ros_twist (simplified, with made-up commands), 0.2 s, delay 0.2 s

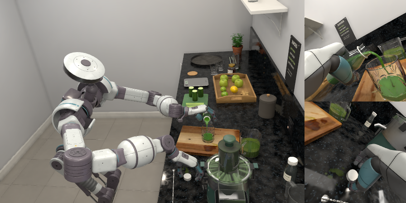R 740 -323 25, 0 0 -100, 100 -8 0, 64, tips 22 15 153, 30 100 155, 6 100 155. L 874 92 104, 68 2 -73, -72 -18 -67, 5, tips 21 -41 152, 29 -72 153, 6 -62 153. Camera 835 -1413 1091, -19 86 -48, 98 16 -11

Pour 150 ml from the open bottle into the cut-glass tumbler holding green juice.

right_twist: {linear: {x: 0.001, y: -0.001, z: -0.004}, angular: {x: 0.00, y: 0.00, z: 0.00}}
right_gripper: {position: 0.064}
right_thumb: {thumb_x: 0.000, thumb_y: 0.000, thumb_z: 0.000}
right_index: {index_x: 0.000, index_y: 0.000, index_z: 0.000}
right_middle: {middle_x: 0.000, middle_y: 0.000, middle_z: 0.000}
left_twist: {linear: {x: 0.004, y: 0.007, z: 0.006}, angular: {x: 0.06, y: 0.01, z: 0.00}}
left_gripper: {position: 0.000}
left_thumb: {thumb_x: 0.000, thumb_y: 0.000, thumb_z: 0.000}
left_index: {index_x: 0.000, index_y: 0.000, index_z: 0.000}
left_middle: {middle_x: 0.000, middle_y: 0.000, middle_z: 0.000}
